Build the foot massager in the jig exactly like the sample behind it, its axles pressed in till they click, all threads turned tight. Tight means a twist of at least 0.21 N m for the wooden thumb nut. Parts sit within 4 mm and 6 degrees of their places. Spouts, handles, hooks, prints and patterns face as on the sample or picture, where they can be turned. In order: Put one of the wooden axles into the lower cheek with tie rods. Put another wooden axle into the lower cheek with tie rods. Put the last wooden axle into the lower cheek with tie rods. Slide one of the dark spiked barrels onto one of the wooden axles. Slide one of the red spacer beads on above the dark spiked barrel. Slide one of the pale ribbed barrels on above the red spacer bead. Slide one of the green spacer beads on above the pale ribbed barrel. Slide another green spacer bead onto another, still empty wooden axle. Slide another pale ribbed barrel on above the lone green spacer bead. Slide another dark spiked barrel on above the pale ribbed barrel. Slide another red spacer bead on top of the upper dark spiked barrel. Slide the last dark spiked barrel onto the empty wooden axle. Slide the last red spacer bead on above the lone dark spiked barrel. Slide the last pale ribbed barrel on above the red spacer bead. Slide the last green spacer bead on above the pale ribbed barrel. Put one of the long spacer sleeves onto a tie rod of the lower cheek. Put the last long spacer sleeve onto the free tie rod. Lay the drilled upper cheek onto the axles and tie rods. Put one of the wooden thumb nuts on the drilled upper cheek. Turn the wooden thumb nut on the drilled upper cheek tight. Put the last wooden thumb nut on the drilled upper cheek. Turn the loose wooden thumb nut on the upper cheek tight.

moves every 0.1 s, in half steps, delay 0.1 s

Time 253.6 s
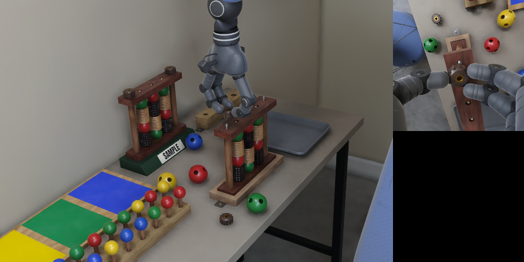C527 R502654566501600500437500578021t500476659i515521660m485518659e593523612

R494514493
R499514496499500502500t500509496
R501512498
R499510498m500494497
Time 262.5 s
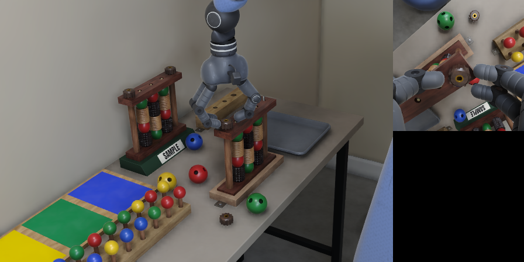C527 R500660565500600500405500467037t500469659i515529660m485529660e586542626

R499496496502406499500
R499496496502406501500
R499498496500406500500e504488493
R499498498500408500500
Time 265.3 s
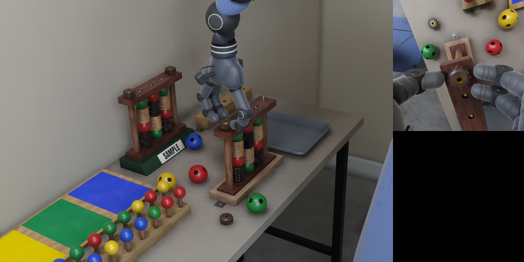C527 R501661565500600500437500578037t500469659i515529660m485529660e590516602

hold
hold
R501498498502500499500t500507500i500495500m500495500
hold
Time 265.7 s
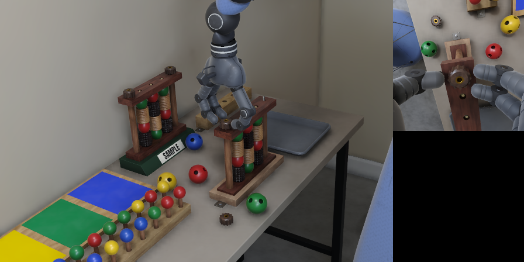C527 R501661565500600500434500575037t500469659i515529660m485529660e590516602

Ri500495500m500495500
Ri500495500m500495500
Rt500497500i500495500m500495500
Ri500495500m500495500
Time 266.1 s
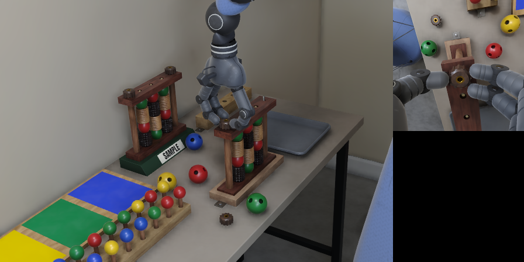C527 R501661565500600501434500575025t500476659i515523660m485523660e590516601

Ri500500499m500495500
Rm500495500
Ri500502500m500499500
Rt500507497i500495498m500497498
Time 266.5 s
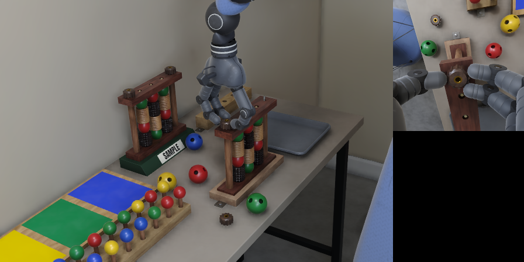C527 R501661565500600500434500575025t500472659i515522660m485518660e590516601

Rt500511495i500491497m500494496
hold
Rt500510496i500491497m500491496
Rt500511495i500490496m500490495
R499498496500518500500t500512494i500489495m500489494
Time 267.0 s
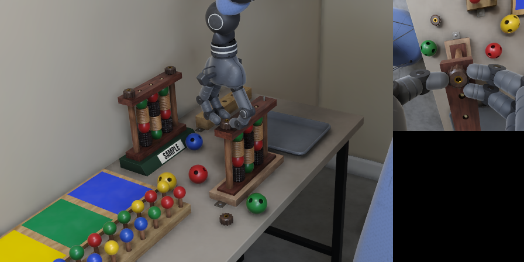C527 R501661565500600501434500575021t500476658i515520660m485518660e590516601

R499498496500556500500
R499498496498586501500t500513493i500487494m500487493e498522525
R499498496498598501500t500515492i500486493m500486492
R499498496500598500500t500517491i500484492m500484491
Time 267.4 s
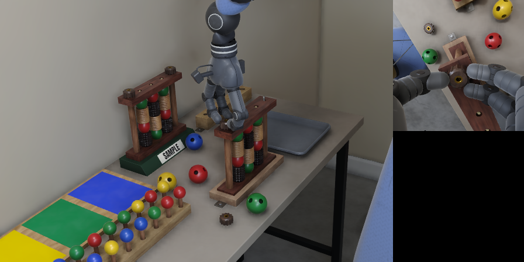C527 R501661565500600500465500594021t500476658i515520660m485518660e590518604

R499498496500598500500e495522522
R499498496500598500500
R499498498500598500500e496522524
R499498498498598501500
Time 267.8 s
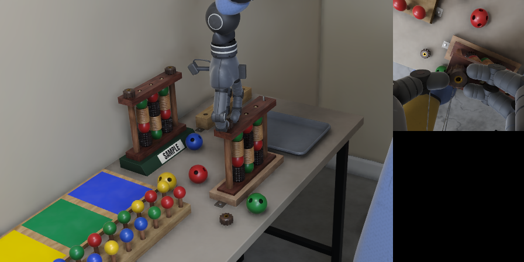C527 R500661565500600501537500593021t500476658i515520660m485518660e589523609

R499498498498598501500e498524523
R500498500500598500500
R499500498500600500500e495522520
R499500498500600500500
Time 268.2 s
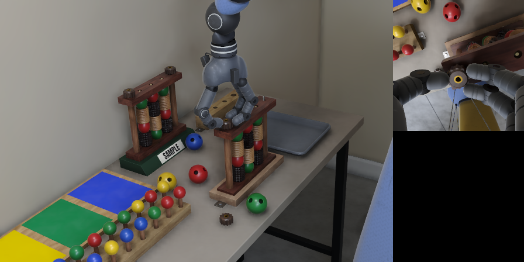C527 R500661565500600500590500543021t500476658i515520660m485518660e589527614

R500498500498598501500e497524519
R500498500498598501500
R502500499500598500500e497524519
R502500499500598500500
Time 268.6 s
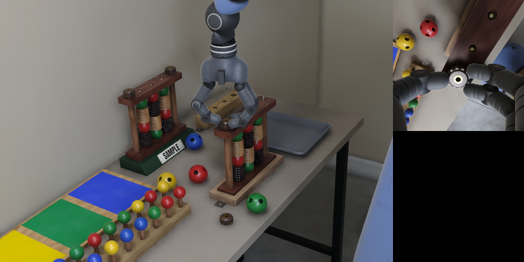C527 R500661565500600500596500471021t500476658i515520660m485518660e588531618

R502500499500598500500e498522517
R502498499498598501500
R502500499498600501500e499522519
R502500499500598500500
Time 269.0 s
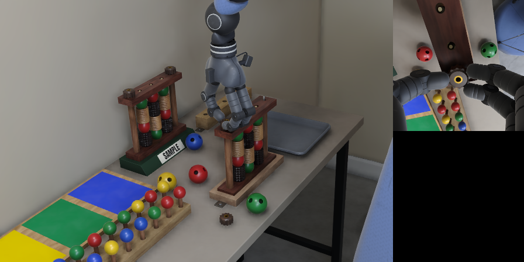C527 R500661565500600500551500414021t500476658i515520660m485518660e588536621

R502500499500598500500e498520515
R502500499500598500500
R504500499500596500500e498522515
R504500499498594501500
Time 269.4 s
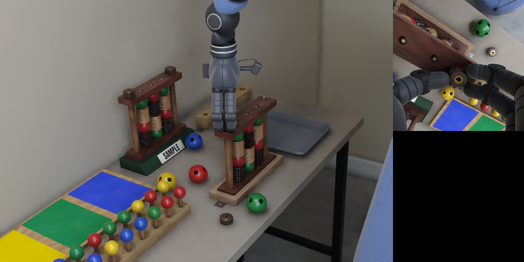C527 R500661565500600500488500401021t500476658i515520660m485518660e587540624

R504500499498594501500e500520515
R502500499500594500500
R501500498500592500500
R501500498500594500500e497518511
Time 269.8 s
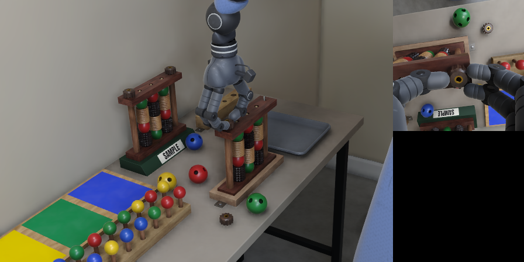C527 R501661565500600500421500439021t500476658i515520660m485518661e586543626

R501500498499594498500
R501500496500592500500e497518511
R501500496500582500500
R501500496500548500500
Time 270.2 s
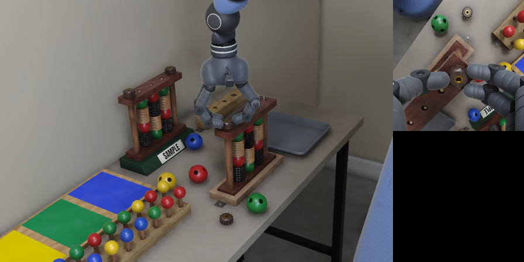C527 R501661565500600500400500505021t500476658i515520660m485518661e586547628

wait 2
Rt500515493i500485492m500485491
Rt500507497i500493497m500493497
Rt500499500i500501500m500501500
Rt500498500i500502500m500502500
Rt500497500i500503500m500503500
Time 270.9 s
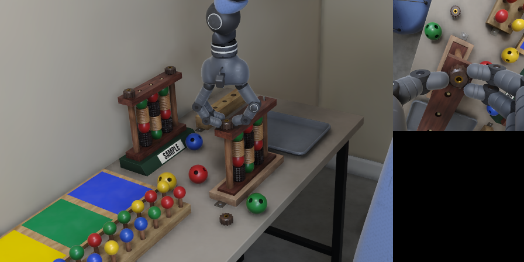C527 R501661565500600500404500526022t500475658i515521660m485519661e585548629

Rt500496500i500504500m500504500
Rt500493500i500507500m500510500
R501496498500500500500t500496501
Rm500505500
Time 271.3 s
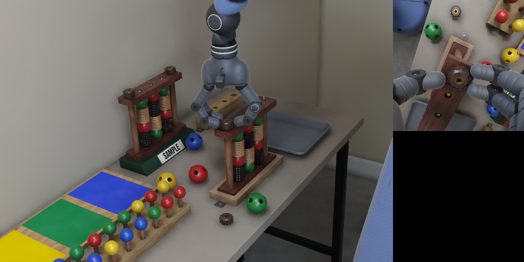C527 R501661565500600500403500526034t500470658i515526660m485526661e585548629

hold
R499498496
R499496496e503492495
R499494498e508478490
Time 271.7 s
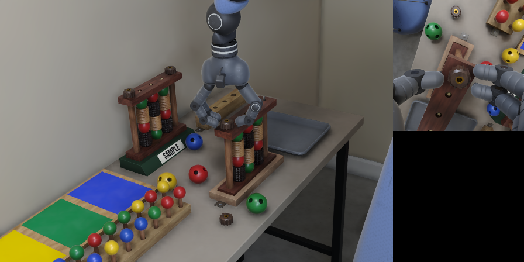C527 R501661565500600500403500526038t500469659i515529660m485529661e585548629

R499492498500474500500e511462480
R499496498500438500500e509466481
R499498498502418499500
R500498500502410499500e506488492
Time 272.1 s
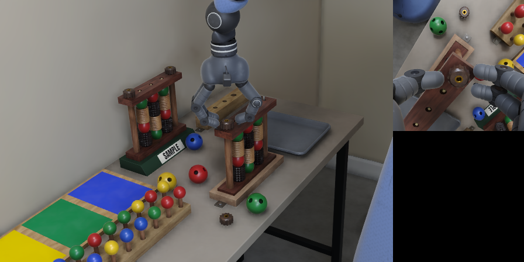C527 R501660565500600500400500496038t500469659i515529660m485529661e587541625

R500498500500408500500
R499496496500408500500e506486492
R499496496500410500500
R499498496502406499500e498500501
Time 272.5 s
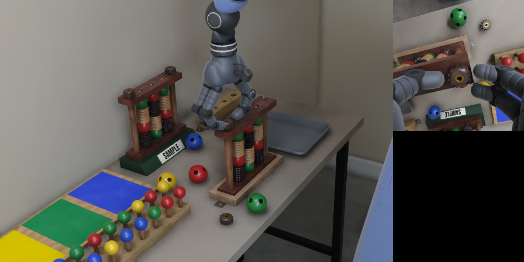C527 R500660565500600500425500434038t500469659i515529660m485529661e588538623

R499500496502404499500
R497498497500404500500e502492493
R499496496500402500500
R501496496500402500500e503484489
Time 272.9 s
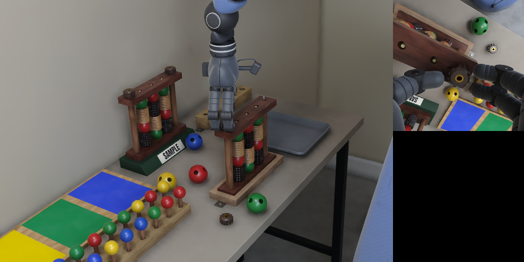C527 R500660565500600500488500401038t500469659i515529660m485529661e587536621

R501498496502402501500
R499498496502402501500e503484487
R499498496500402500500
R499498496500402500500e504482484
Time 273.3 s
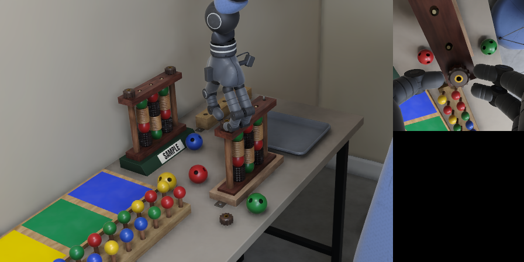C527 R500660565500600500558500419038t500469659i515529660m485529661e588532618

R499498498502402499500
R501498496502402499500
R501498496500402500500e505484486
R501498496500402500500
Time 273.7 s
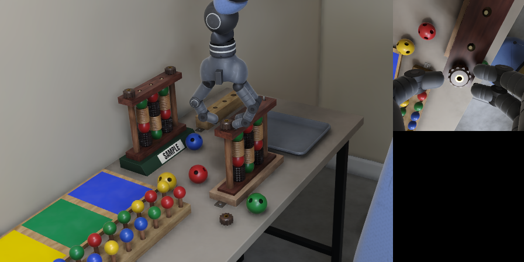C527 R500660565500600500598500479038t500469659i515529660m485529661e588528614

R501496498501402502500e504482484
R501496496501402502500
R501498498500402500500e504482482
R501500498502402499500
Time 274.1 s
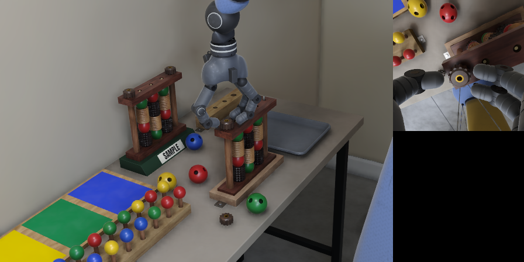C527 R500660564500600500586500551038t500469659i515529660m485529661e589523610

R501498498502402499500
R501496496500402500500e504484482
R501498498500402500500
R502498499500402500500e503482481
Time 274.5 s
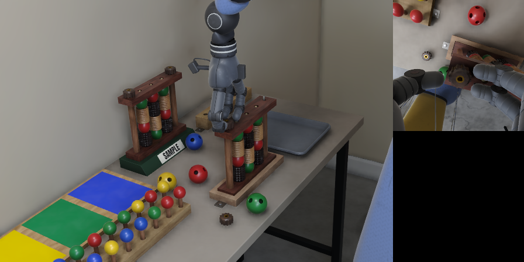C527 R500660564500600500538500593038t500469659i515529660m485529661e590519605

R501500498500402500500
R501502498501402502500
R499502498501402502500e498484478
R500500500502418499500
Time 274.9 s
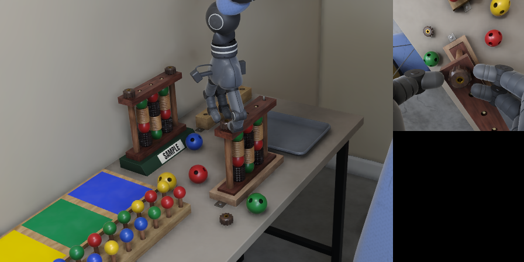C527 R501661565500600500456500590038t500469659i515529660m485529661e590515601

R501498498502456499500
R501498496500488500500
hold
R499498498
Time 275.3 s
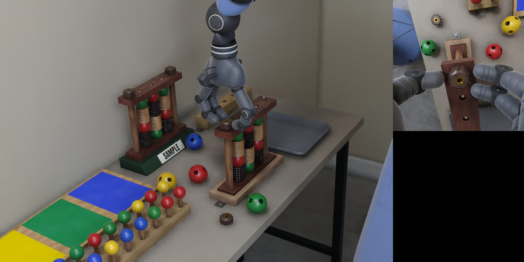C527 R501661565500600500432500574038t500469659i515529660m485529661e590513597

Rt500508500i500495500m500494500
hold
Ri500495500m500494500
Rt500498500i500495500m500494500
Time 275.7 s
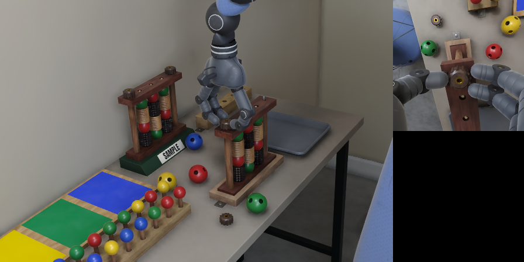C527 R501661565500600500433500574027t500475659i515525660m485524661e590513597

Ri500495500m500494500
Ri500495500m500498499
Ri500495500m500500499
Rt500503499i500499499m500497499
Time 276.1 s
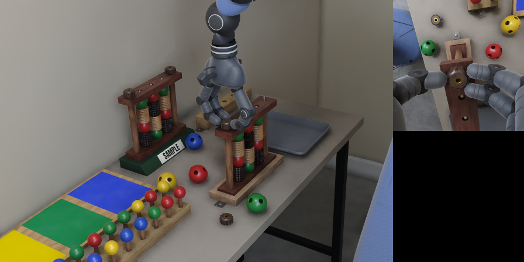C527 R501661565500600500433500574025t500472659i515519661m485520660e590513597

Rt500511495i500494496m500491496
Rt500514493i500491495m500489495
hold
Rt500513494i500490495m500488494
R501498496500514500500
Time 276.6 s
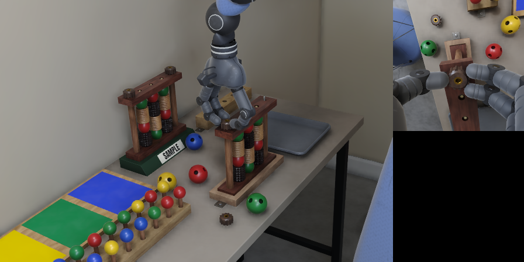C527 R501661565500600500433500574022t500475658i515519660m485519660e590513597

R501498496500552500500i500489495m500487494
R499498498500584500500t500514493i500488494m500486493
R498498499500598500500t500516491i500487493m500485492e499522527
R499498498498600501500t500517490i500485492m500483491
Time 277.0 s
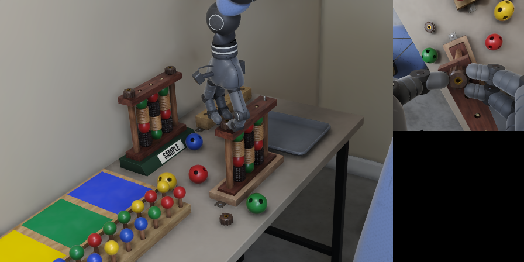C527 R501661565500600501462499593021t500476658i515519660m485519660e590515601

R499498496498600501500e499522527
R499498496500598500500t500517491
R499498496500598500500
R499498498498598501500e499524527
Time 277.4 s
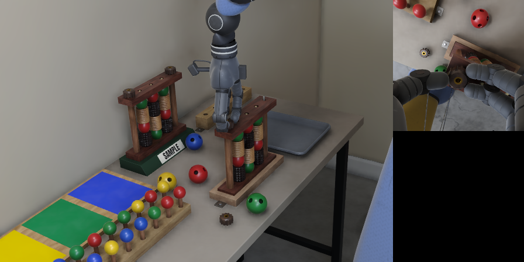C527 R501661565500600501535499594021t500476658i515519660m485519660e589519605

R499498498498598501500
R499498498500598500500
R499498498500596500500e500522523
R499498498498598501500
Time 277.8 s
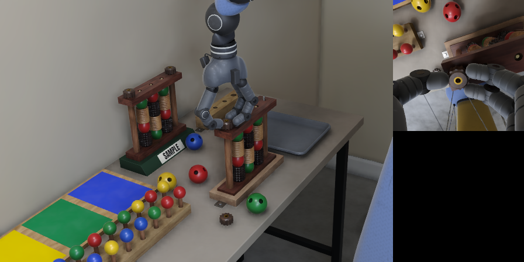C527 R500661565500600501589500546021t500476658i515519660m485519660e589524610

R499498498498600501500e500522523
R500498500500598500500
R501498498500598500500
R502498499500598500500e501524520
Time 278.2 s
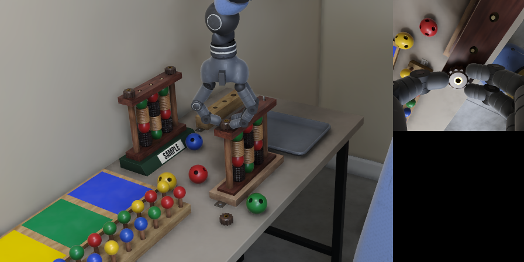C527 R500661565500600500596500474021t500476658i515519660m485519660e588528614

R502498499500596500500
R502498499500598500500e499520519
R502498499500598500500
R502498499500600500500e498520517
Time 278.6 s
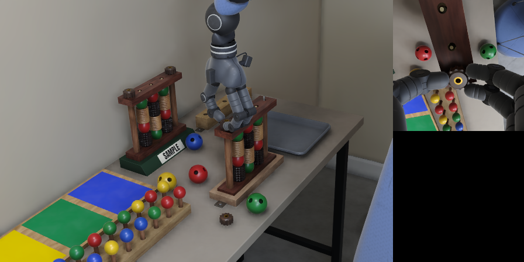C527 R501661565500600500554500416021t500476658i515519660m485519660e588532618

R502500499500598500500
R502500499500598500500e498522517
R502500499500596500500
R502500499500594500500e495520514
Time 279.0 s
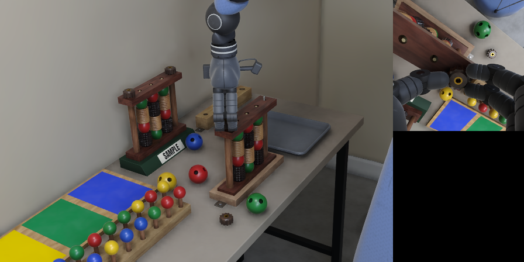C527 R501661565500600500482500402021t500476658i515519660m485519660e588537622

R502500499500592500500
R504500499500594500500e497518511
R504498499500594500500
R503500497499594498500
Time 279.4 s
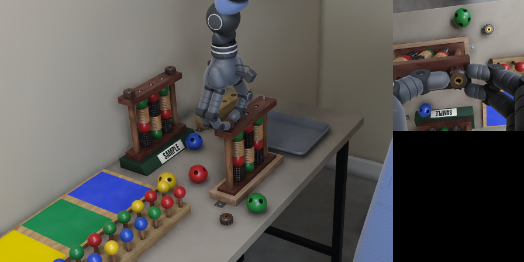C527 R501661565499600500422499437021t500476658i515520660m485520661e587540625

R501500498499594498500e493520512
R501500498500594500500
R501500498500584500500e498514509
R502498499499550498500
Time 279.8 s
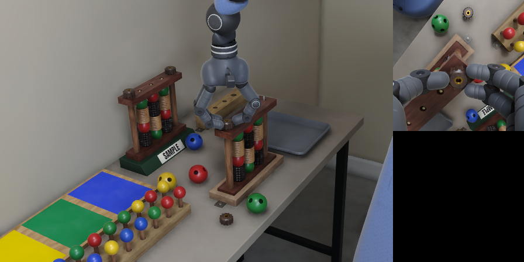C527 R501661565499600500400499503021t500476658i515519660m485519661e586544627

hold
R502498499500502500500
hold
Rm500482489
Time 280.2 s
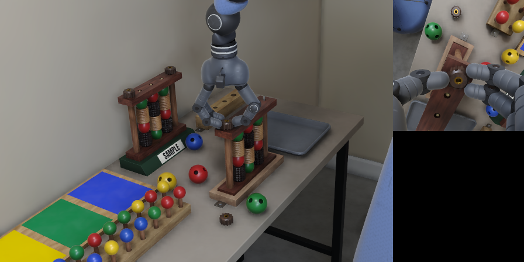C527 R501661565500600500403500525021t500476658i515519660m485519661e586545627

R501500498t500512494i500489494m500487493
Rt500503498i500497498m500496498
Rt500499500i500501500m500501500
Rt500498500i500502500m500502500
Rt500496500i500503500m500504500
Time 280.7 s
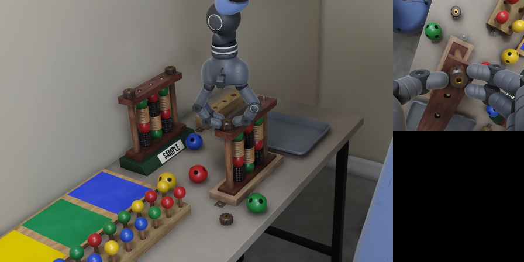C527 R501661565500600500403500525023t500475658i515521660m485520661e586545627

Rt500495500i500505500m500506500
Rt500494500i500509499m500508499
Rt500497500i500507499
Ri500503500m500503500
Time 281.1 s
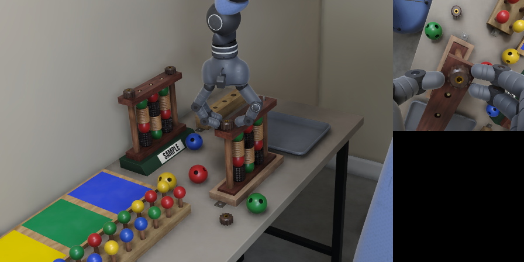C527 R501662565500600500403500525036t500469658i515528660m485527660e586545627

Rt500501500
hold
R499494498
R500490500502492499500
R499492498502458499500
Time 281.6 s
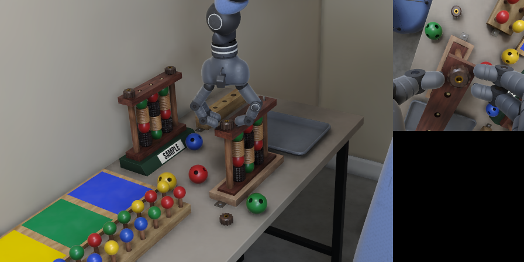C527 R501661565500600500403500524037t500470658i515529660m485529660e586545627

R499496496500422500500e505490495
R499498498500408500500
R502498499502406499500e504486493
R499498498502406499500
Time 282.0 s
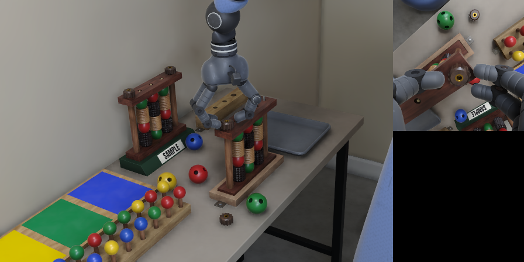C527 R501660565500600500405500468037t500470658i515529660m485529660e587542626

R499498496500406500500e503484489
R499498496500406500500
R499496496500404500500
R499498498502404499500e503484489
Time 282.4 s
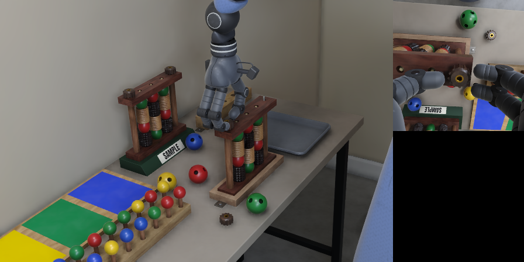C527 R501660565500600500442500419037t500470658i515529660m485529660e587538623

R499498498502404501500
R498498494501402502500e503482487
R499498496500402500500
R499496496502402499500e500484485
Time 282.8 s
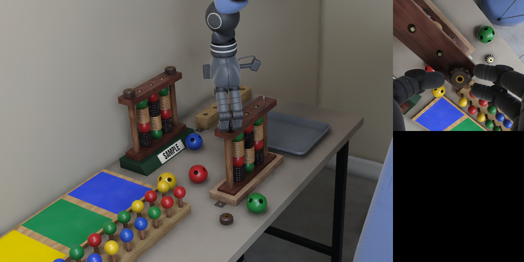C527 R500661565500600500520500402037t500470658i515529660m485529660e588534620

R499498496502402499500
R501498496500400500500e504482484
R501496496500402500500
R501496496501402502500
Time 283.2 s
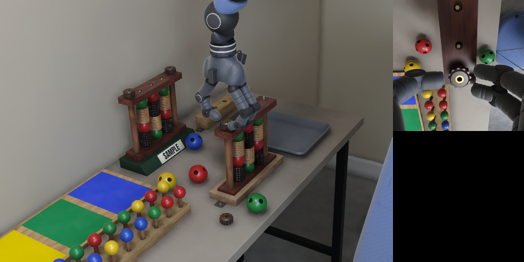C527 R500660565500600500581500441037t500470658i515529660m485529660e588530616

R499498496502402501500e502482485
R499498496502402499500
R501498496502402499500e501482481
R501498498500402500500
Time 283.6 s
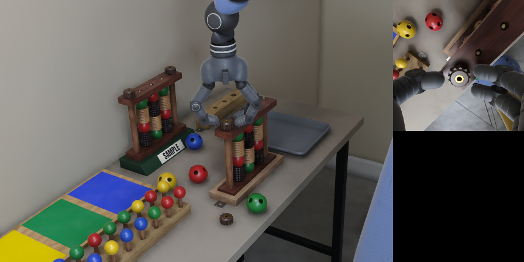C527 R500660565500600501599500512037t500470658i515529660m485529660e589526612

R503498497500402500500e506482484
R501498496500402500500
R501498498500402500500e503482481
R501498498500402500500
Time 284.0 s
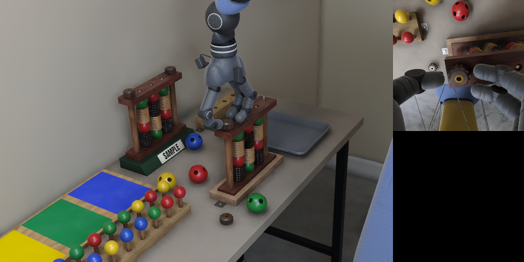C527 R501660565500600500565500576037t500470658i515529660m485529660e589522608

R501498498501404502500
R501498498502402501500e501482481
R501500498502402499500
R501500498502402499500e498484478
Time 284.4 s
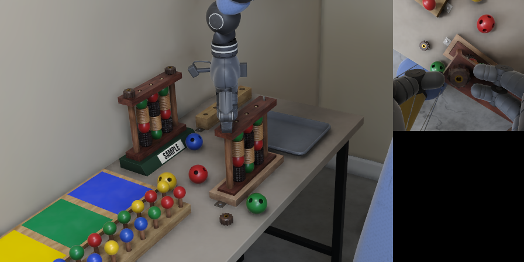C527 R501661565500600501497499600037t500470658i515529660m485529660e590517604

R499500498500402500500
R500500500500408500500e501486479
R499500498500444500500
R501498498500480500500
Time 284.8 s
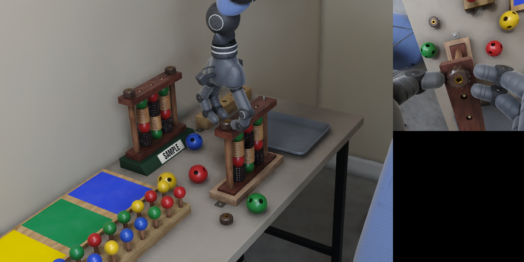C527 R501661565500600500434500576037t500470658i515529660m485529660e590514598

hold
hold
Rt500504501i500496500m500496500
Rt500505501i500495500m500495500
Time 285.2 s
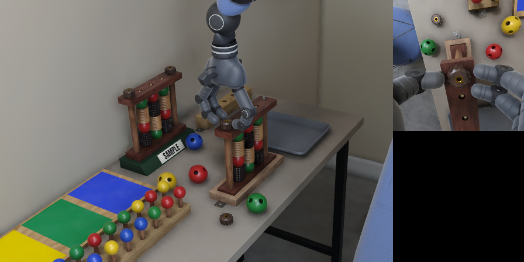C527 R501661565500600500432500573037t500470658i515529660m485529660e590513598

Rt500504500i500495500m500495500
Rt500503500i500495500m500495500
Ri500495500m500495500
Rt500498500i500495500m500495500
